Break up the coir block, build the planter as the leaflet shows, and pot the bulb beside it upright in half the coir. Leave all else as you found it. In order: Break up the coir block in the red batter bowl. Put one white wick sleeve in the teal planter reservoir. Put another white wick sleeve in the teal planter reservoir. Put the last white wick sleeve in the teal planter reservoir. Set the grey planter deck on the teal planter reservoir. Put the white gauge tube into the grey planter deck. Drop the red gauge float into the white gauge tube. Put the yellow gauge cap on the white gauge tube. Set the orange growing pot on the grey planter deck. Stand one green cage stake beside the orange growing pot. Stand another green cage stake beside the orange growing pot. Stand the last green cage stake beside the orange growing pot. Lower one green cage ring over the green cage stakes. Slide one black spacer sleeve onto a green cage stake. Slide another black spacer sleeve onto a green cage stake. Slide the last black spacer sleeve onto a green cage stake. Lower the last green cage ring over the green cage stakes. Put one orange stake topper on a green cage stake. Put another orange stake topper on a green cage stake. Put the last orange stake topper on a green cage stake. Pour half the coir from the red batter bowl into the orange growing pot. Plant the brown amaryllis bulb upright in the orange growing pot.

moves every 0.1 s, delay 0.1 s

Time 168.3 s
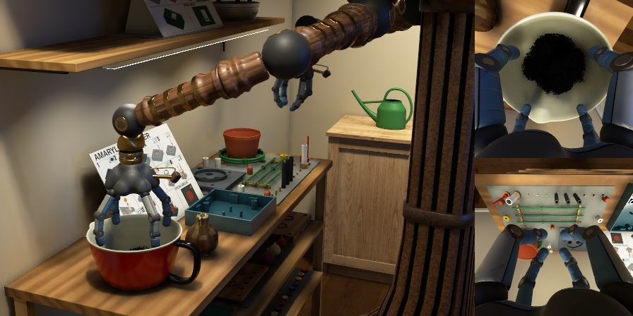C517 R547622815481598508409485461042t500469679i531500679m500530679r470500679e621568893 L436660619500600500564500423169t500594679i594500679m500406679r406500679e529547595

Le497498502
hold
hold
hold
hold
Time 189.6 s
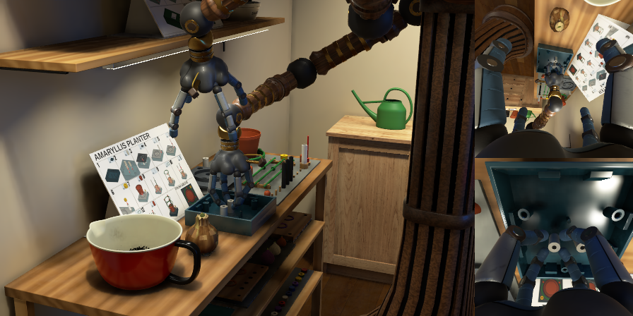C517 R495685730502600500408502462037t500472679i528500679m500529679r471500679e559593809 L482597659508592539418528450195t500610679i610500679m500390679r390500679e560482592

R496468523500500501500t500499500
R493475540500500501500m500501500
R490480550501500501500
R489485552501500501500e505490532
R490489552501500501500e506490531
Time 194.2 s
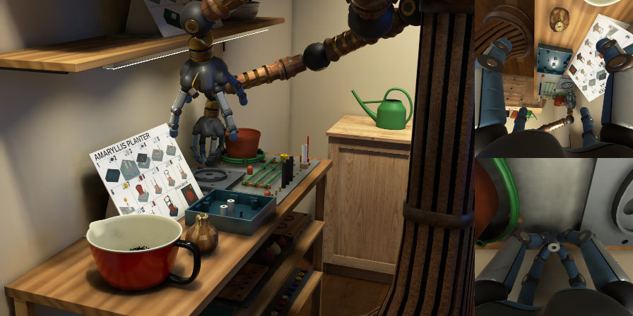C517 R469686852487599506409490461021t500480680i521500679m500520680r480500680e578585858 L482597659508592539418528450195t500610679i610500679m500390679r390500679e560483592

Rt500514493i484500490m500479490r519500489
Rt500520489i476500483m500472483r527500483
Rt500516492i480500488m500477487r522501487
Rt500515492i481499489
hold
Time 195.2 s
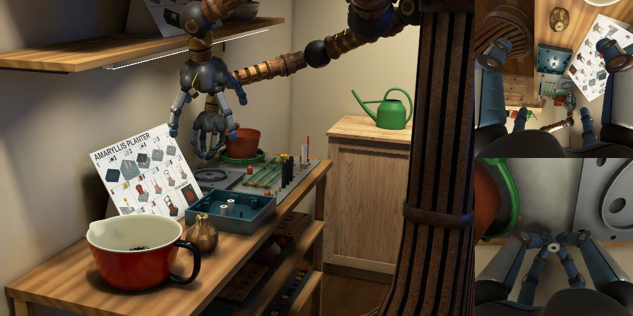C517 R470680849487599506409490461017t500481679i518501678m499518679r481499679e579583861 L482597659508592539418528450195t500610679i610500679m500390679r390500679e560483592

R514481451t500520488i475498484m501471482r528502482
R514483450t500521488i474498483m501470481r530502481
R514487450e494500493
R514489449e491500491
R515491449e490502489
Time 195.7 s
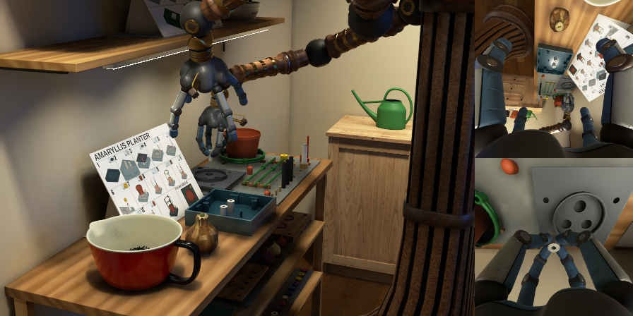C517 R476670824486599506409490461017t500482679i518500678m500518679r481500679e580582862 L482597659508592539418528450195t500610679i610500679m500390679r390500679e560483592

R515494449e490504486
R515495449e488505483
R515495448t500518490i477498486m501473484r526502484e487505481
R515495449t500516491i480498488m501477486r523502486e486504480
R515495449t500515491i482498489m501478487r521502487e486504478
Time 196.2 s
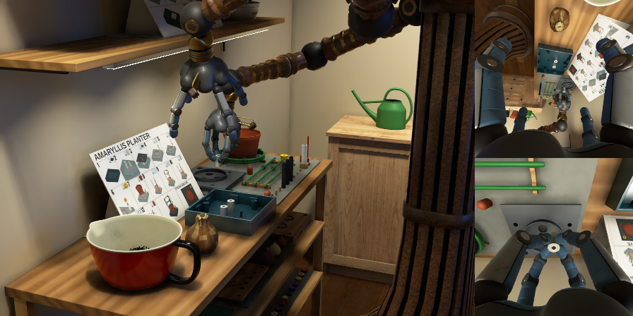C517 R485666792486599506409490461017t500482679i518500678m500518679r481500679e575584855 L482597659508592539418528450195t500610679i610500679m500390679r390500679e560483592

R515495448e485504476
R515495449e484504474
R514495449t500515492i481498489e484504472
R514496449r521501488e485503470
R515498448499500500500e485503468
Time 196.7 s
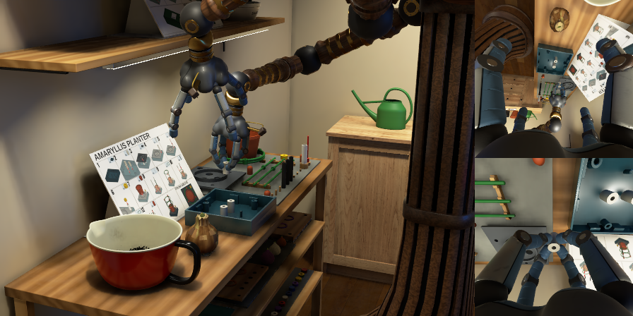C517 R492664763487599506408490461017t500482679i519500678m500518679r481500679e567586842 L482597659508592539418528450195t500610679i610500679m500390679r390500679e560483592

R515500449e486505466
R515503449m500478488e487505464
R515505449e488505462
R514508450e489505460
R514510452e491506460
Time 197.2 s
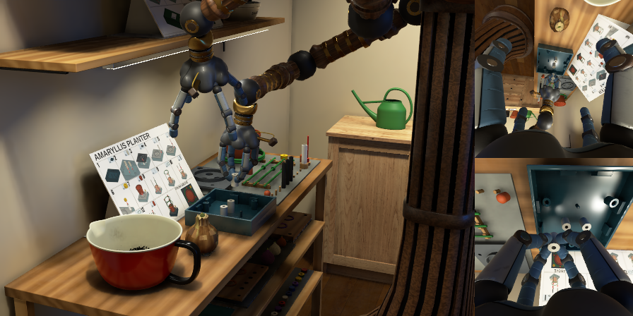C517 R500666734487599506408490461017t500481679i519500678m500519679r481500679e560588824 L482598659508592539418528450195t500610679i610500679m500390679r390500679e560482592

R512515459e495507465
R509518470t500516491i480498488m500477486r523502487
R505512485t500518489i477498486m500474484r525502484
Rt500520488i474498484m500471482r528502482
Rt500519489i476498485m501473483r526502483
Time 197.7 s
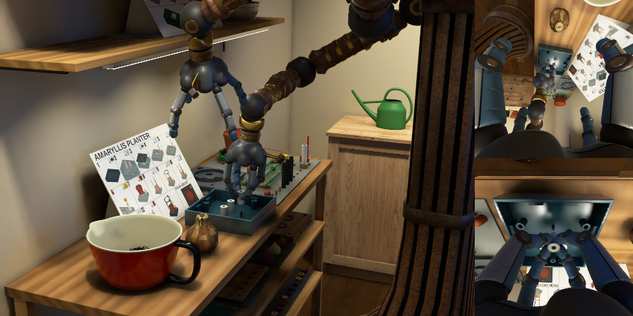C517 R504673718487599506408490461017t500482679i519500678m500518679r481500679e558592808 L482598659508592539418528450195t500610679i610500679m500390679r390500679e560482592

Rt500515492i481498489m501478488r521501488
hold
hold
R501507500500500499500m500478487
R501514501499500498500
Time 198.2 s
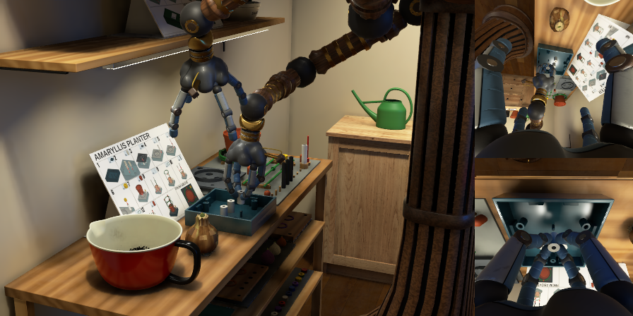C517 R504673718487599505408490461017t500482679i519500678m500519680r481500679e558592808 L482597659508592539418528450195t500610679i610500679m500390679r390500679e560482592

R502513501499500498500
R501509502
R502507501
R502507500
R501508500
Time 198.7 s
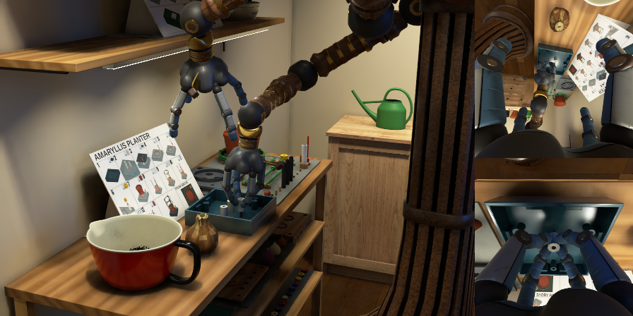C517 R504680718490599504408492461017t500481679i519500678m500518679r481500679e559595807 L482597659508592539418528450195t500610679i610500679m500390679r390500679e560482592

R501509500
R501510500
R501510501e499500495
R502506501
hold
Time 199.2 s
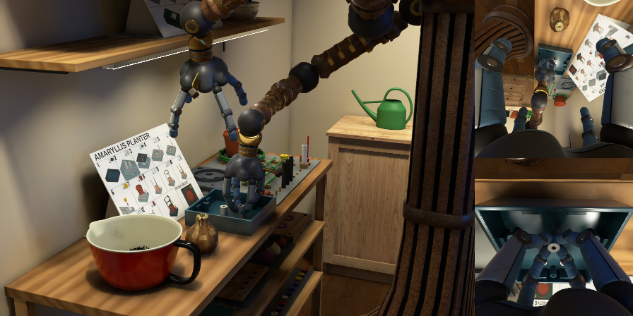C517 R504685718490599505408492461017t500481679i519500678m500518679r481500679e560596805 L482597659508592539418528450195t500610679i610500679m500390679r390500679e560482592

Rt500517490i479498487m500476485r524502485
Rt500519488i476498485m500473483r527502483
Rt500515491i481499488m500478487r522501487
Rt500505498i493499497m500492497r508500497
Rt500499500i501500500m500501500r499500500
Rt500499500i501500500m500501500r499500500
Rt500498500i502500500m500502500r498500500
Rt500498500i502500500m500502500r498500500
Rt500494500i506500500m500506499r495500499
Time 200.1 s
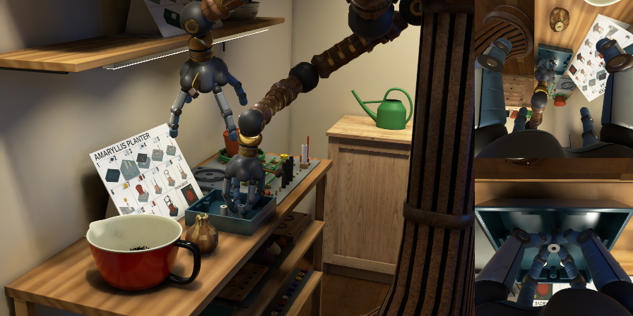C517 R504686718489599504408492461022t500479679i521500679m500521680r479500680e560596806 L482598659508592539418528450195t500610679i610500679m500390679r390500679e560482592

Rt500493500i508500500m500507499r493500499
Ri505500500
Rt500498500
R501496500t500498499i502500500m500503500r497500500
R500484502t500493500i508500501m500507500r493500501
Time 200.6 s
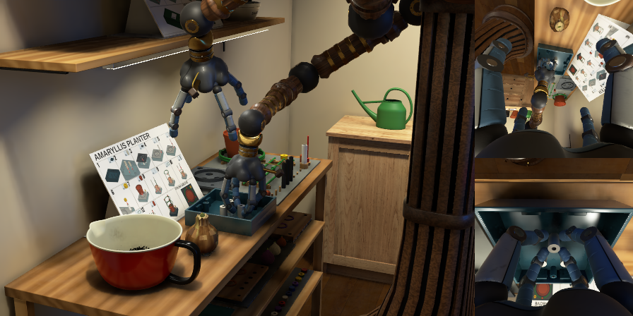C517 R504686718490599504408492461036t500472679i527500678m500528679r472500678e560596806 L482597659508592539418528450195t500610679i610500679m500390679r390500679e560482592

R499471506t500488500i513500500m500512500r488500500
R495468519500500499500t500484500i517500500m500516500r484500500
R490472533t500483500i518500500m500518500r482500500e497487525
R487478544499500498500t500482500i519500500m500519500r481500500e500488531
R486483547t500482500i519500500m500519500r481500500e503490531
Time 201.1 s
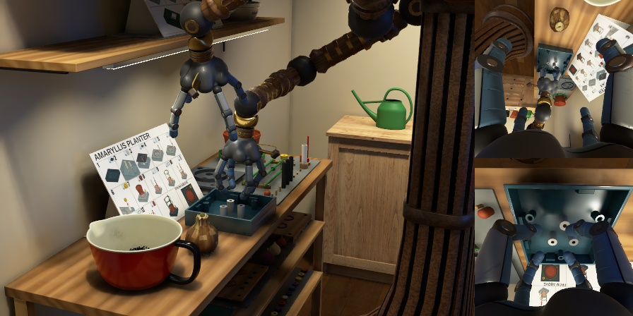C517 R500672729490599504408492461075t500452679i547500679m500546679r453500679e559592814 L482597659508592539418528450195t500610679i610500679m500390679r390500679e560482592

R487487549499500498500t500482500i519500500m500519500r481500500e505492529
R487490549500500498500t500483500i519500500m500519500r481500500e506493527
R487492550500501498500t500483500i519500500m500519500r481500500e507493526
R487492550500501498500t500485500i516500500m500516500r484500500e507493525
R487491550500500498500e507492524
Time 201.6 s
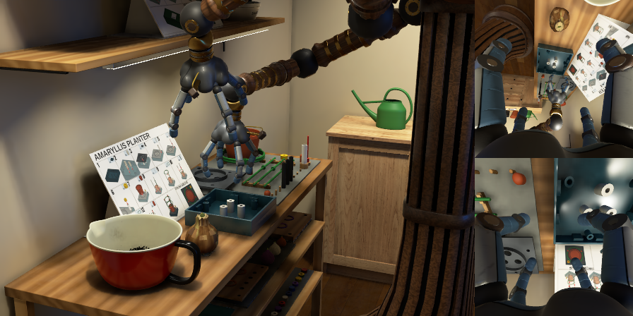C517 R492666756494600502408495462131t500424679i575500679m500575679r425500679e563588833 L482597659508592539418528450195t500610679i610500679m500390679r390500679e560482592

R487492550e507491522
R487492550499500499500e507492520
R487494549499500498500e507492518
R486497549e504492514
R484501548500501499500e502493510
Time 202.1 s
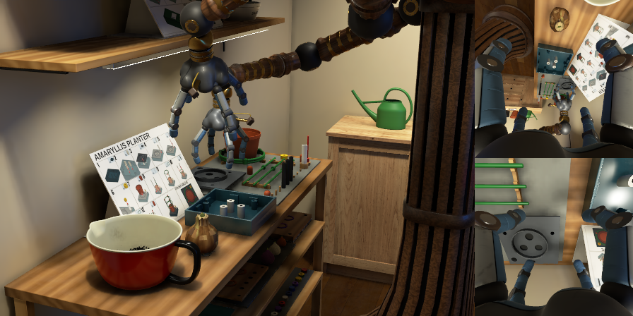C517 R484663783497600501408498461145t500417679i582500679m500582679r418500679e568584846 L482597659508592539418528450195t500610679i610500679m500390679r390500679e560482592

R483506547499501498500e501495505
R483511545e499497501
R487518534e498501496
R493521521500500500500e497505493
R498514510
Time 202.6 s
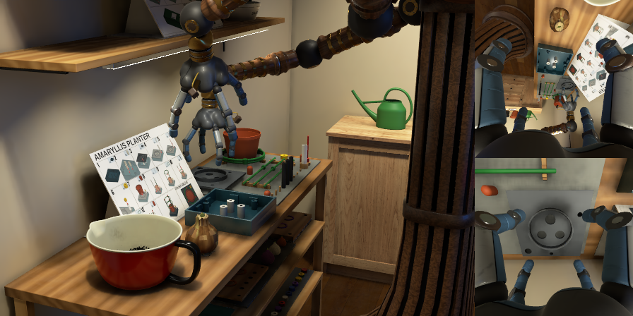C517 R476668805500600499408500462145t500417679i582500679m500582679r418500679e570582850 L482597659508592539418528450195t500610679i610500679m500390679r390500679e560482592

hold
R502499500501500501500
hold
hold
hold
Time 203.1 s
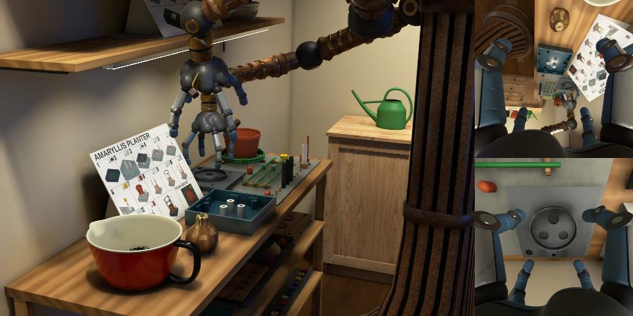C517 R475672807500600500408500462145t500417679i582500679m500582679r418500679e570583849 L482597659508592539418528450195t500610679i610500679m500390679r390500679e560483592

hold
hold
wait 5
R501511500
R502522500
R502525500
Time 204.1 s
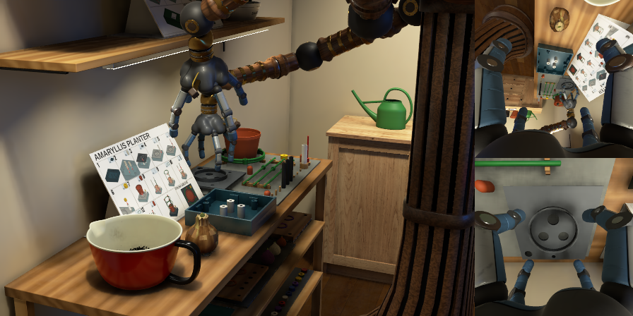C517 R475675807500600500408500462145t500417679i582500679m500582679r418500679e570584848 L482597659508592539418528450195t500610679i610500679m500390679r390500679e560483592

R502523501
R502518501
R502512501
R502506500
hold
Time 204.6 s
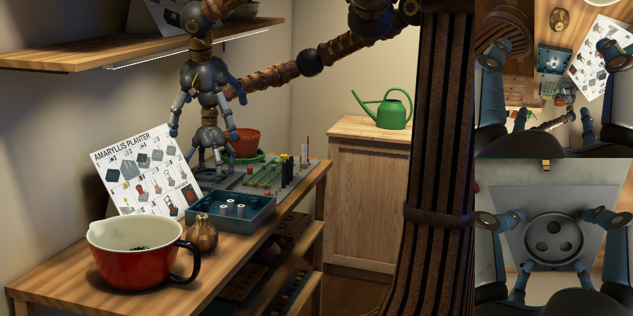C517 R475686808500600500408500462145t500417679i582500679m500582679r418500679e570589844 L482597659508592539418528450195t500610679i610500679m500390679r390500679e560483592

hold
Rt500505500i497500500m500497500r503500500
Rt500507500i495500500m500495500r505500500
hold
Rt500502500i495500500m500495500r505500500
Ri495500500m500495500r505500500
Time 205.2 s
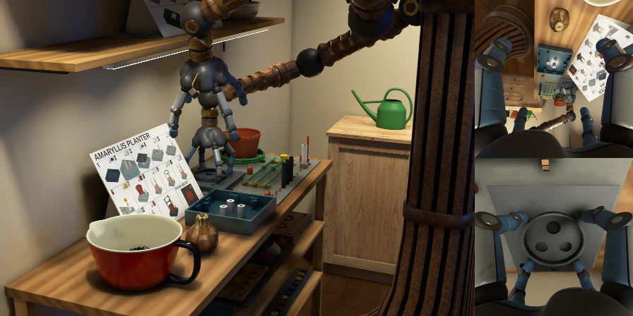C517 R475686807500600500408500462137t500423679i581500679m500580679r420500679e570589844 L482598659508592539418528450195t500610679i610500679m500390679r390500679e560483592

Ri494500500m500495500r505500500
Rt500501499i494500500m500495500r505500500
Rt500503499i494500500m500495500r505500500
Rt500505500i494500500m500495500r505500500
Rt500505500i495500500m500495500r505500500
Rt500500501i495500500m500495500r505500500
Rt500501500i498500500m500498500r502500500
Rt500511499i484500499m500484499r516500499
Rt500523497i470500495m500470495r531501495
Rt500529495i460500491m500460491r541500491
hold
R502498500m500461490
R502485500e496491503
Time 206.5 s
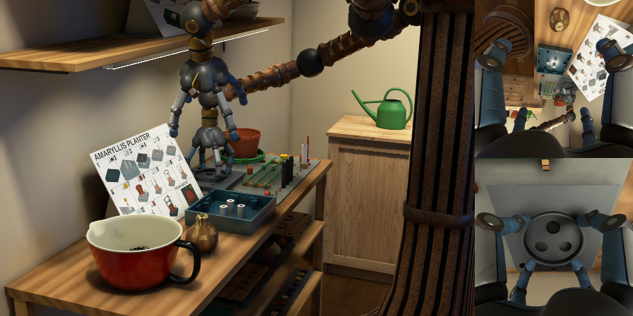C517 R475686807500600500408499462121t500429679i570500678m500569679r429500678e570589844 L482597659508592539418528450195t500610679i610500679m500390679r390500679e560483592

R504470499e498486510
R516462493e505489517
R529463485e511494520
R536466481501500500500e513497519
R538468480e510497515
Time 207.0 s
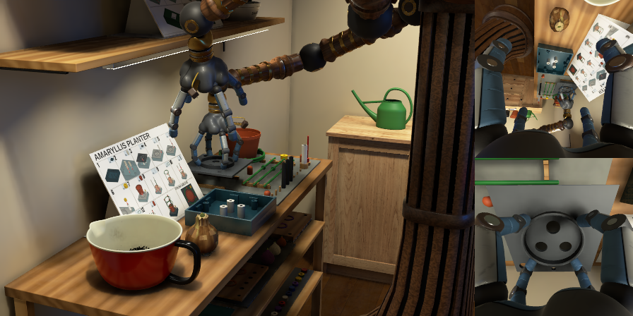C517 R482672804499600500408499462121t500429679i569500678m500569679r429500679e574585853 L482597659508592539418528450195t500610679i610500679m500390679r390500679e560482592

R535472476e507498510
R530475472500500499500e501498503
R525480466501500499500e494499494
R519484460e488499486
R513489454e483500479
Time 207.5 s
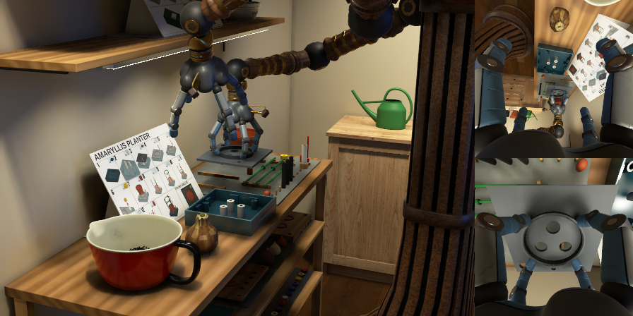C517 R499658790498600502407499462121t500429679i569500678m500569679r429500679e578584858 L482597659508592539418528450195t500610679i610500679m500390679r390500679e560483592

R508493450500500500500e479501472
R504498449501500500500e477502467
R501502450e477503463
R499507450e479503461
R497510451500500501500e480503459
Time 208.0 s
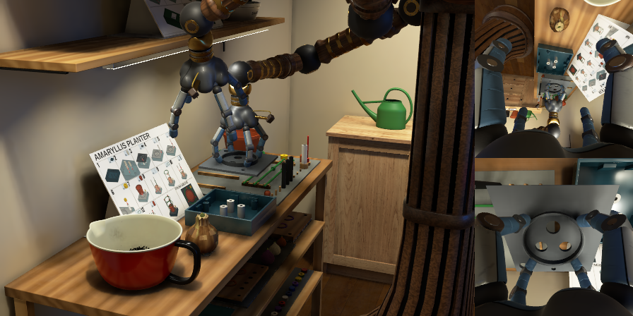C517 R502657760499600504407501462121t500429679i569500678m500569679r429500679e567585842 L482598659508592539418528450195t500610679i610500679m500390679r390500679e560483592

R495512451e481502457
R493513451500500501500e483502454
R493513452501500501500e485501452
R493515454e487501453
R494518461500500502500e492502459
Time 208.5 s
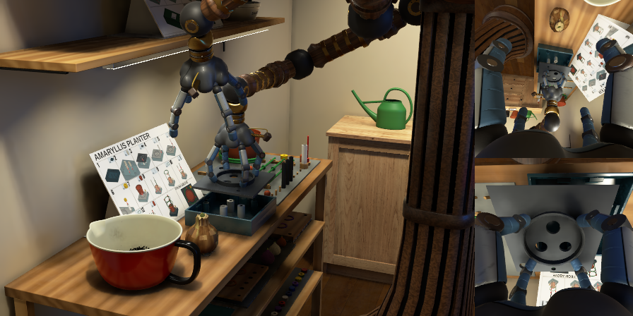C517 R498664735499600505407501463121t500429679i569500678m500569679r429500679e557586818 L482597659508592539418528450195t500610679i610500679m500390679r390500679e560482592

R496519472e496504468
R499511487e499503482
R501503498e500502494
Re499499499
hold
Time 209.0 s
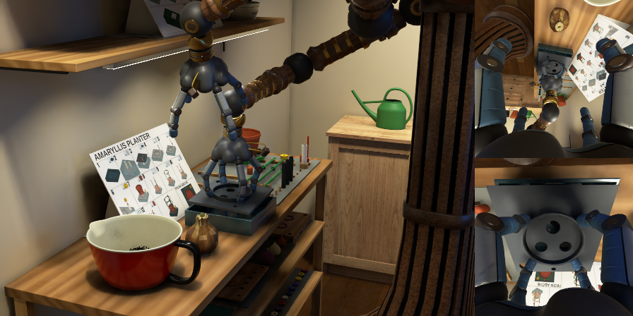C517 R496672722498600506407500463121t500429679i569500678m500569679r429500679e555588805 L482597659508592539418528450195t500610679i610500679m500390679r390500679e560482592

R501498500
R500504499
R500509499500500501500
R501507499
R502502499
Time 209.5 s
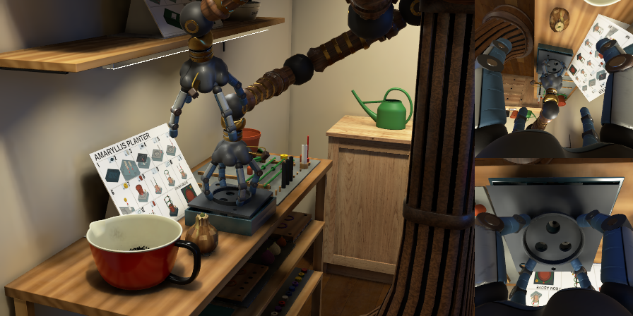C517 R496674722497600506407500463121t500429679i569500678m500569679r429500679e555589804 L482598659508592539418528450195t500610679i610500679m500390679r390500679e560482592

R503499498
R503499497
R502500498499500500500
R502501500497500499500
R501502501496500498500
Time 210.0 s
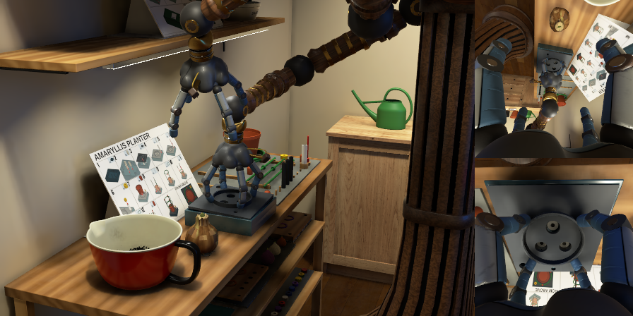C517 R496676721497600505407499463121t500429679i569500678m500569679r429500679e556590803 L482597659508592539418528450195t500610679i610500679m500390679r390500679e560482592

R501503501496500498500
R501506501
R501507501
R501504501
Ri461499491r539499491
